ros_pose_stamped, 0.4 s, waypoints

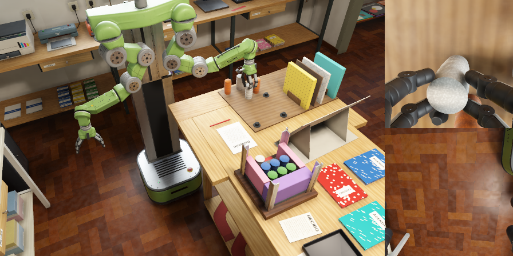R 128 -473 806, 2 -14 -99, 0 99 -14, 126, tips 18 -74 147, 18 74 147, -18 74 147, -18 -74 147. L 222 542 963, 17 0 -99, -99 0 -17, 31, tips 18 24 146, 18 -23 147, -18 -24 146, -18 23 147. Base. Camera 1455 -315 2070, -67 25 -70, 40 92 -6
right_pose: {position: {x: 0.1277, y: -0.4731, z: 0.8061}, orientation: {x: -0.001, y: 0.998, z: -0.068, w: 0.012}}
right_gripper: {position: 0.1261}
right_thumb: {thumb_x: 0.0184, thumb_y: -0.0739, thumb_z: 0.1466}
right_index: {index_x: 0.0184, index_y: 0.0737, index_z: 0.1467}
right_middle: {middle_x: -0.0184, middle_y: 0.0737, middle_z: 0.1467}
right_ring: {ring_x: -0.0184, ring_y: -0.0737, ring_z: 0.1467}
left_pose: {position: {x: 0.2224, y: 0.5416, z: 0.9627}, orientation: {x: -0.706, y: 0.703, z: -0.061, w: 0.060}}
left_gripper: {position: 0.0306}
left_thumb: {thumb_x: 0.0180, thumb_y: 0.0237, thumb_z: 0.1460}
left_index: {index_x: 0.0184, index_y: -0.0229, index_z: 0.1465}
left_middle: {middle_x: -0.0184, middle_y: -0.0237, middle_z: 0.1462}
left_ring: {ring_x: -0.0184, ring_y: 0.0227, ring_z: 0.1466}
base: {forward: 0.0000, left: 0.0000, turn_left: 0.000}

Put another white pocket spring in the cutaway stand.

right_thumb: {thumb_x: 0.0184, thumb_y: -0.0738, thumb_z: 0.1467}
right_index: {index_x: 0.0184, index_y: 0.0736, index_z: 0.1467}
right_middle: {middle_x: -0.0184, middle_y: 0.0736, middle_z: 0.1467}
right_ring: {ring_x: -0.0184, ring_y: -0.0736, ring_z: 0.1467}
left_pose: {position: {x: 0.2224, y: 0.5417, z: 0.9628}, orientation: {x: -0.706, y: 0.703, z: -0.061, w: 0.060}}
left_gripper: {position: 0.0131}
left_thumb: {thumb_x: 0.0185, thumb_y: 0.0206, thumb_z: 0.1466}
left_index: {index_x: 0.0184, index_y: -0.0170, index_z: 0.1454}
left_middle: {middle_x: -0.0184, middle_y: -0.0190, middle_z: 0.1456}
left_ring: {ring_x: -0.0184, ring_y: 0.0170, ring_z: 0.1454}
